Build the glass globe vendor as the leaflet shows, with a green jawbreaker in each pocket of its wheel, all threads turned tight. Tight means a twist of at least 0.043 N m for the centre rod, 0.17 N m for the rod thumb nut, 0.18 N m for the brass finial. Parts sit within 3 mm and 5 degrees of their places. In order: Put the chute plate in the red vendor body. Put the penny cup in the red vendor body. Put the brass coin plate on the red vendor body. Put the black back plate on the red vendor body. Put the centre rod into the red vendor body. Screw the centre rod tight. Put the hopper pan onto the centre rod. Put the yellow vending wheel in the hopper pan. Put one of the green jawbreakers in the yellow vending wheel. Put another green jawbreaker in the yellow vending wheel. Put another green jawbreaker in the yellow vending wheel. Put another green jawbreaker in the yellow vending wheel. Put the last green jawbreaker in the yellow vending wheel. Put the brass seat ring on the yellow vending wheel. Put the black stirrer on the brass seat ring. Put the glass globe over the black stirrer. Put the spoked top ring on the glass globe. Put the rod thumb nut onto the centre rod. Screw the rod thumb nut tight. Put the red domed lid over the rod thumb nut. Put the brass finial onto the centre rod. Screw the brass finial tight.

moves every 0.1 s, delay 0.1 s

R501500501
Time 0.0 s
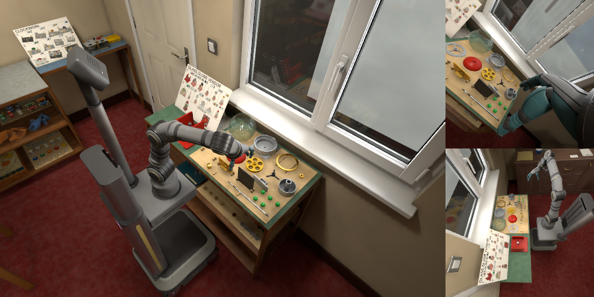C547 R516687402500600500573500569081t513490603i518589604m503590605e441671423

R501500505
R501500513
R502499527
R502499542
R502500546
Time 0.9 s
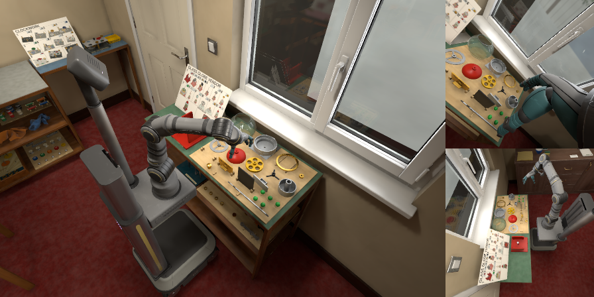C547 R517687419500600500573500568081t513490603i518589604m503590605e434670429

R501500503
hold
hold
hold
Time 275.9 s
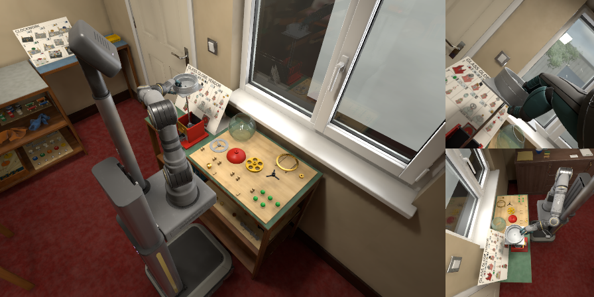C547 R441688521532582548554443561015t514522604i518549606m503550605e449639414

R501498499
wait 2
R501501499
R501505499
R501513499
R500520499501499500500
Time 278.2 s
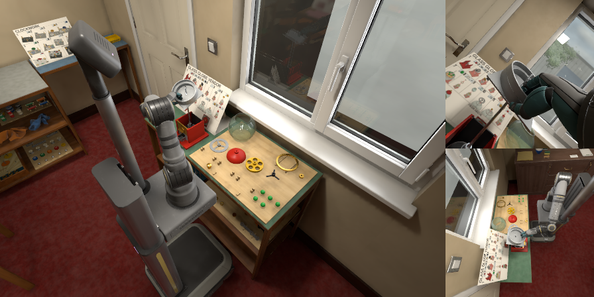C547 R440705521532579553553439558009t515530603i518551606m504551606e445642422

R502498501493500503500
R502496501491500503500
R501495501490500504500
R501494500490500504500t500517493m500494497
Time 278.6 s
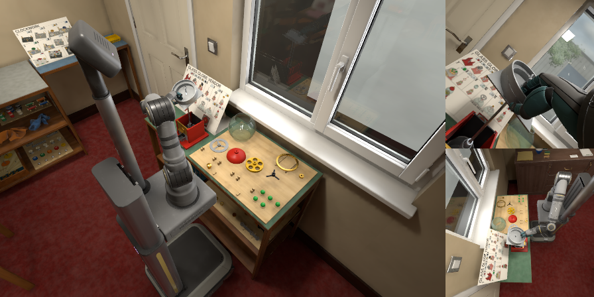C547 R440705521530583547555445563009t515528603i518550606m504550606e446641420

R501493500490500504500t500516494i499487495
R501490500490500504500
R501489500491499504500
R500490500491499504500t503520493
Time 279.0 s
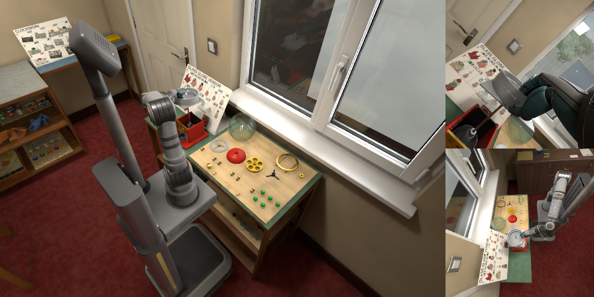C547 R441704521526590536558456568013t512525604i517551606m503551606e448641420

R500490499491499504500t504521492
R499490499491500504500
R499490499492500504500
R498490499492500503500
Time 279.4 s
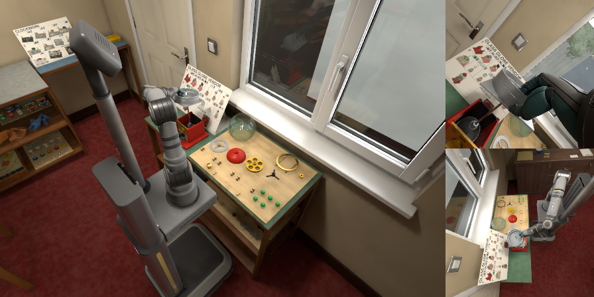C547 R441702521521594526560467573013t513527604i517552607m503553607e448641420

R498490499492499503500
R498490498494499503500t503516494i499483494m501490496
R498491497496499502500
R497493497498500501500
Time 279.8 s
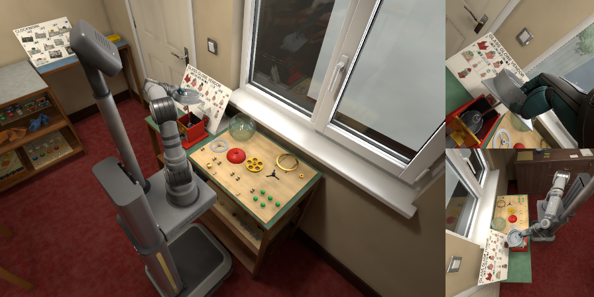C547 R441701522517597518561475576011t514530603i517553607m504554607e449641421

Ri500481493m500488495
hold
hold
R497495496
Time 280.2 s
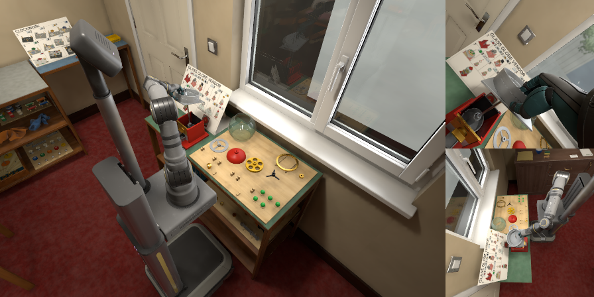C547 R441701522517597516561477576010t515530603i519553607m503553607e449641421

hold
hold
R497496496
R497497496502499499500
R496498495504499498500
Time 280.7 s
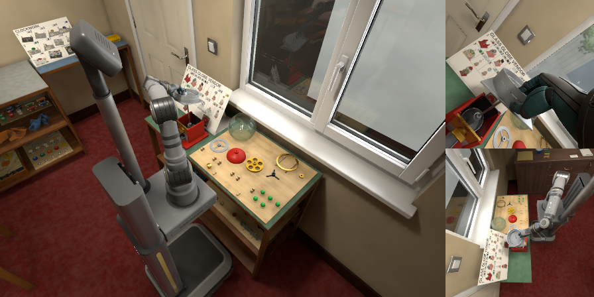C547 R441701522517597516561477576010t515530603i519553607m503553607e449641421

R496499494507499498500
R496501493508500497500
R496501493509500497500
R496502493509500497500
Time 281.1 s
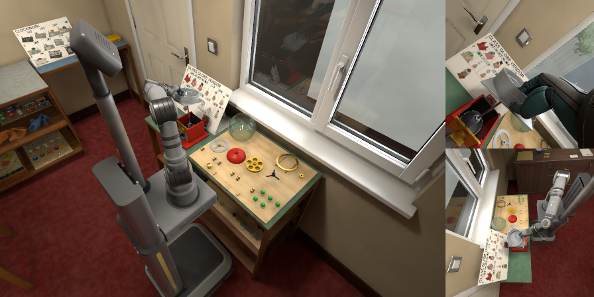C547 R441702521520595523560469574010t515530603i519553607m503553607e448641420

R496502494509499497500
R496503494508499497500
R496503494508499497500
R497504494509500497500
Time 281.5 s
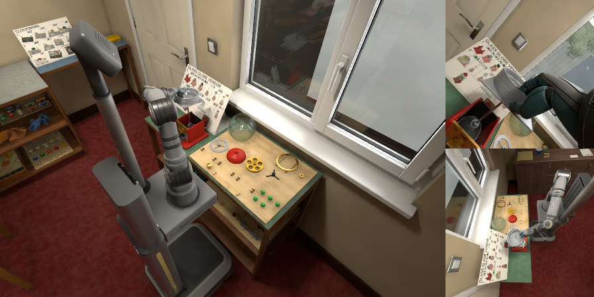C547 R441703520522593530559462571010t515530603i519552607m503553607e448641419

R497504494509500497500
R497504494509500497500
R497504495508500497500
R497503495506500497500
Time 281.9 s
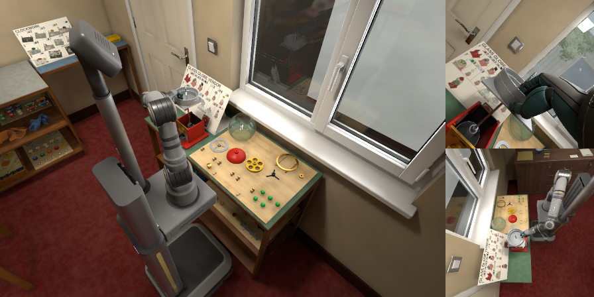C547 R441705520525589538558454567010t515530603i519552607m503552607e448641419

R497501496505499498500
hold
R498499497
hold
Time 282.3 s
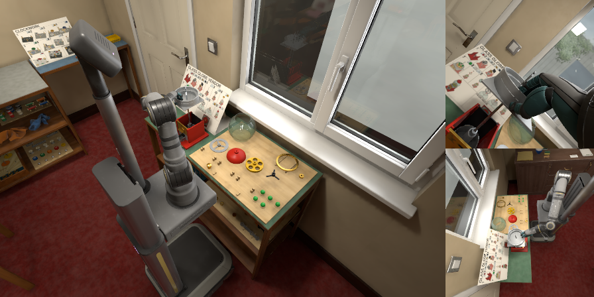C547 R440706520526587542557451566010t515530603i519552607m503552607e447641419

hold
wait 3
R498500497
R498502497
R498505497
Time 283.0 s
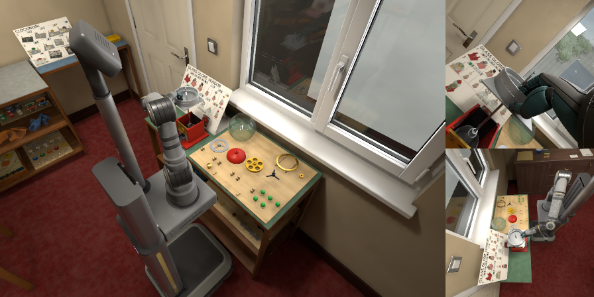C547 R440706519526587542557451566010t515530603i519552607m503552607e447641419

R498507497
R498509497
R498510497
R498511497
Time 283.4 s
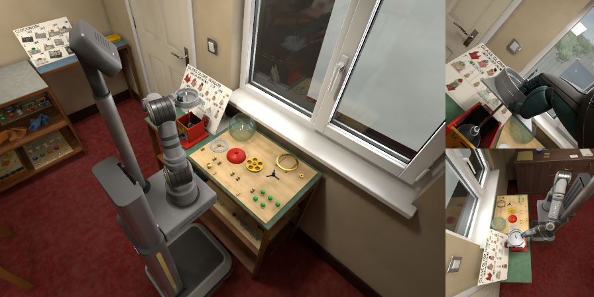C547 R440709519527587542557451566010t515530603i519552607m503552607e447641421

R498510497
R498508497
R498506497
hold
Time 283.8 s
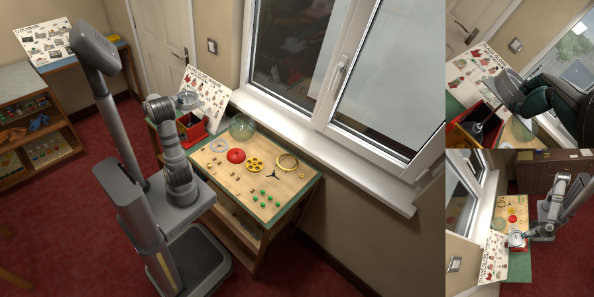C547 R440713519527587542557451566010t515530603i519552607m503552607e446642422

hold
hold
hold
hold
hold
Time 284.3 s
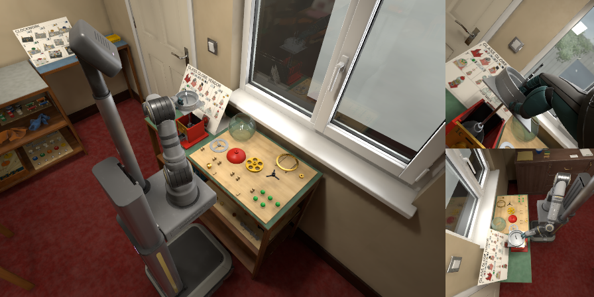C547 R440713519527587542557451566010t516530603i519552607m503552607e446642423

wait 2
R499499497499500500500
R499500497498499500500
R499500498497499500500
R499500498496498500500
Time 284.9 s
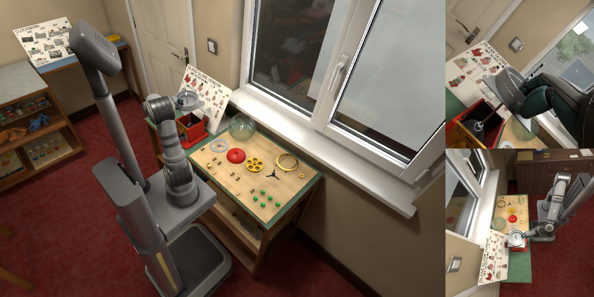C547 R440713519526587541557452567009t516529603i519552607m503552607e446642422

R499500498496498500500
R499500498496498500500
R499502498497498500500
R499505498
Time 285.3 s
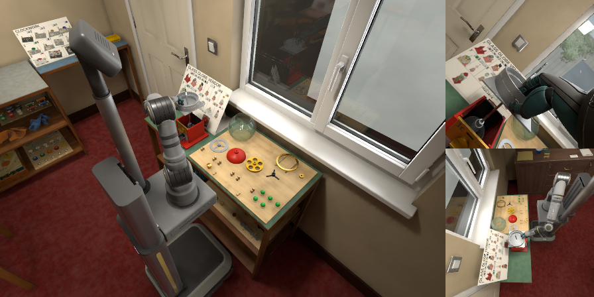C547 R441714520525589537555455570009t516529603i519552607m503551607e446642423

R499508497498499500500
R499510497
R499511497
R499511497
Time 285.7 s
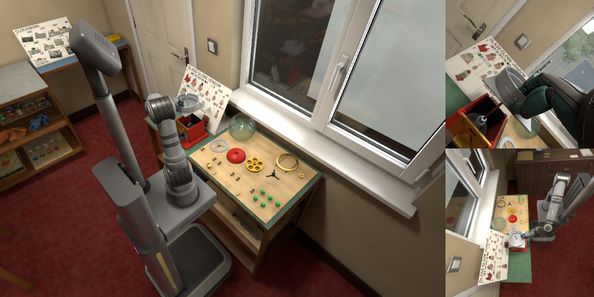C547 R441718519525590536555456571009t516529603i519552607m503551607e446643424

R498511497
R498512497
R498512497
R498512497
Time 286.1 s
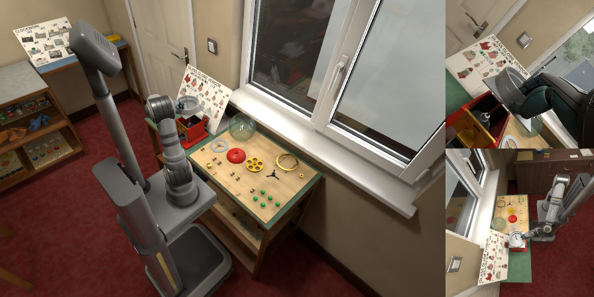C547 R441722519525590536555456571009t516529603i519552607m503551607e445644426

R499511497
R499509497
R499506497i498484494m501490494
hold
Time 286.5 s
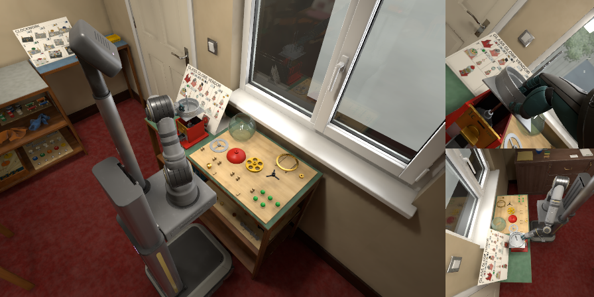C547 R441725519525590536555456571009t516529603i519551607m504551607e444644428

hold
hold
hold
hold
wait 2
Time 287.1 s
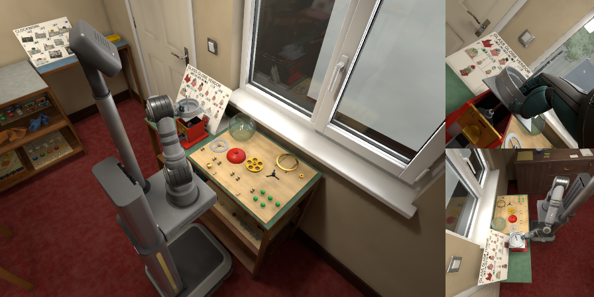C547 R441725519525590536555456571009t516529603i519551606m504552606e444645428

R499500498500500501500
R499502498
R499504498499500502500
R499507497
R499509497
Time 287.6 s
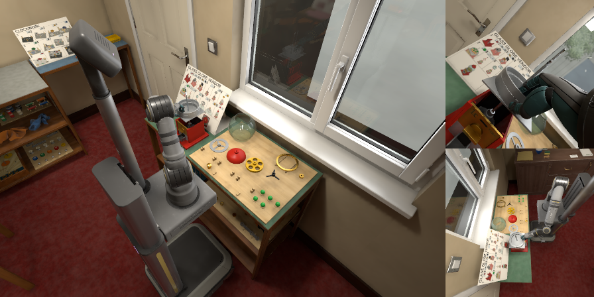C547 R441727520524591535556458571009t516529603i519551606m504552606e444645429

R499511497500500501500
R499512497
R499513497t502517493m500490496
R499513497
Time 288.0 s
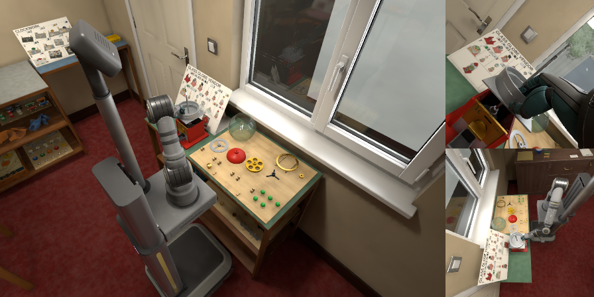C547 R441731520523591535556458571009t516530603i519551607m505552606e443646431

R499513497
R499513497
R499513497
R499512497
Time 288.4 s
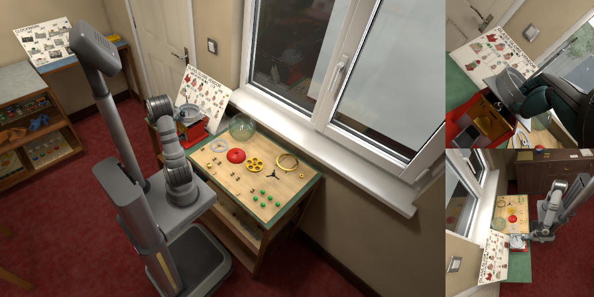C547 R441735520523591535556458571009t516530603i519551607m505552606e442648433

R499512497
R499509497
R499507498
hold
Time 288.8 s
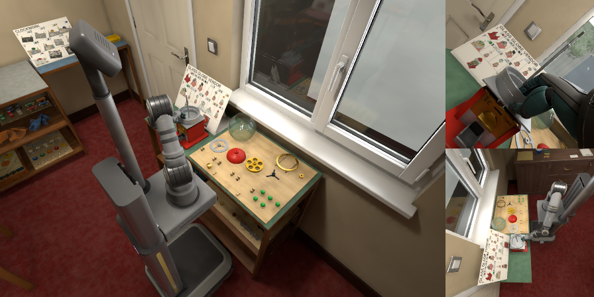C547 R441739520523591535556458571009t516530603i519551606m505552606e441649435

hold
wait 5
R499499497
R499500497500499499500
R499503497
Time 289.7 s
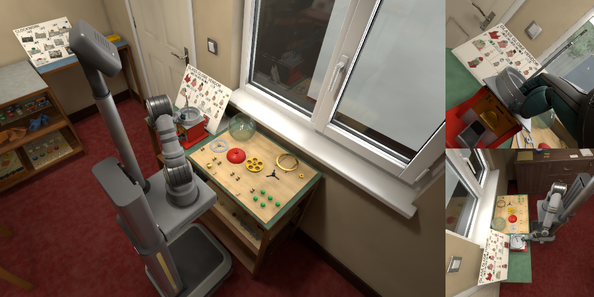C547 R441740520523591535556458572009t516529603i519551606m505551606e441649436

R499504496501499498500
R499506496
R499506496501499499500
R499505497
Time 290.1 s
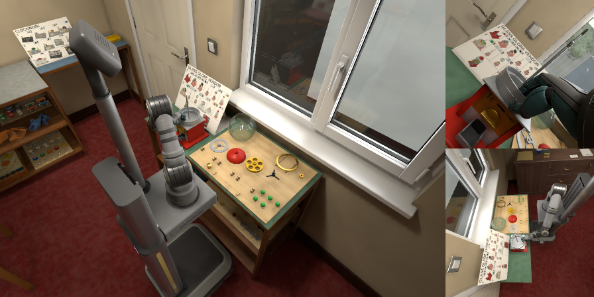C547 R441742519524590535555457572009t516530603i519551607m505552606e440650437

R499503497
hold
R499500497
hold
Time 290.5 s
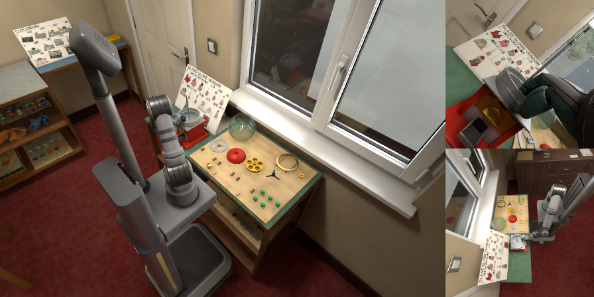C547 R441743519524590536555457572009t516530603i519551607m505552606e440651437

hold
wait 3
R499501497t500509497i499492498m499495498
Rt500501500i500499500m500499500
Rt500499500i500501500m500501500
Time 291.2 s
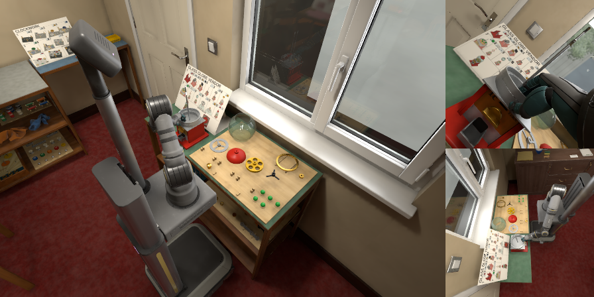C547 R441743519524590536555457572011t516529603i519553607m504553607e440651438

Rt500498500i500501499m501501499
Rt500497500i500501499m500501499
Rt500497500i500501499m500502499
Rt499492501i499508499m500507499
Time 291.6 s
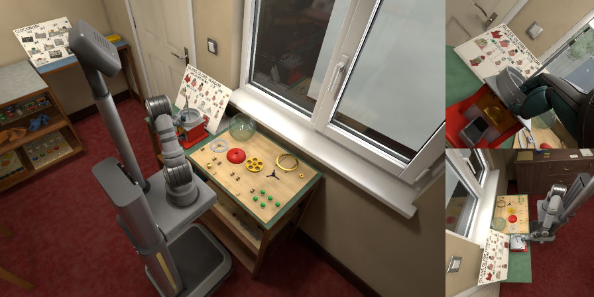C547 R440743519524590536554457572017t516527603i519556606m505556607e440651438

Rt498493501i499507499m499507499
Rt498495501i499505499m499504499
R501499500t498498500i500499499m499500499
Rt498499500i500498500
Rt499499500i500498500m500498500
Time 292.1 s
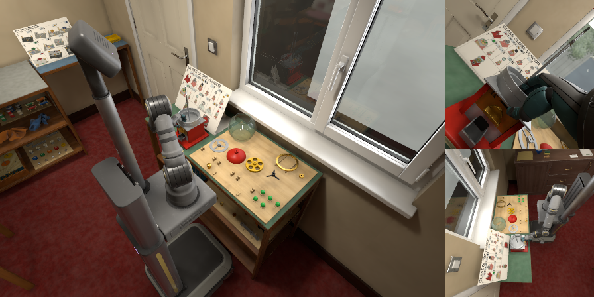C547 R440743519524590536554457572028t513519604i518560605m504559605e440651438

hold
Ri500499500
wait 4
R501500500
hold
hold
R501494500
R501486500
R502473499
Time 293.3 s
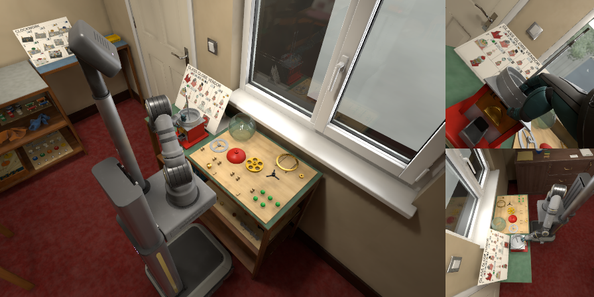C547 R440742519524590536554457572028t513519604i518560605m504559605e440650437

R506461500
R516450500
R529442500
R539436499
